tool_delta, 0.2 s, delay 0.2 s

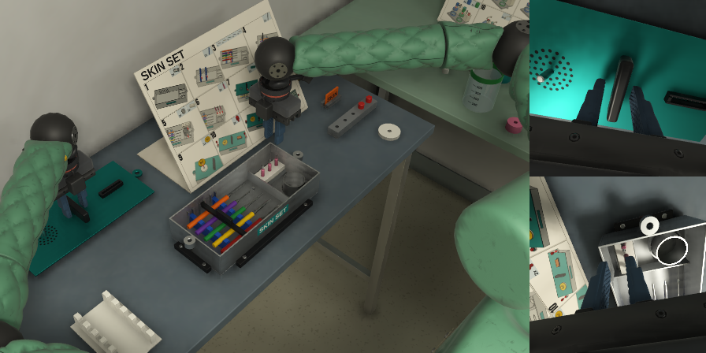R 32 987 1106, 0 100 0, 74 0 -67, 20. L -402 1065 956, 0 100 0, 67 0 74, 32. Camera 1099, 1 71 70, 100 -1 0

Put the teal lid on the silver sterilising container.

R617476497500500499500 L500501506500500500468
